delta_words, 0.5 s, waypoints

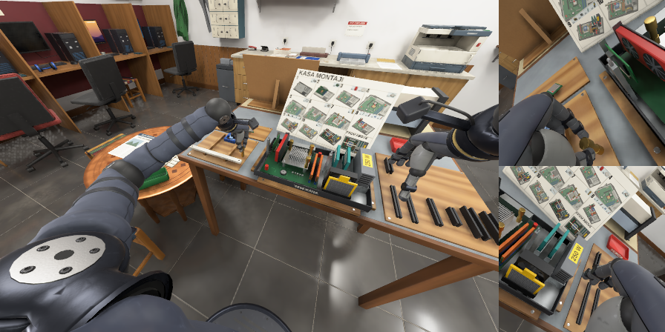R 332 265 254, 0 100 0, 44 0 90, 96, tips 15 -12 123, 21 106 124, 4 106 125, -13 107 122, -28 104 102. L -28 399 542, 1 100 1, -41 2 -91, 3, tips 15 -35 124, 16 -61 125, 6 -45 63, -11 -43 56, -22 -42 51. Base. Camera 1261, 0 68 73, 100 0 0

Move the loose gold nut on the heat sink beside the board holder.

R right 1t500500500 L down 10 tipaway 0 close 1t500501500i500499500m500500500r500500500l501501500 B500500501
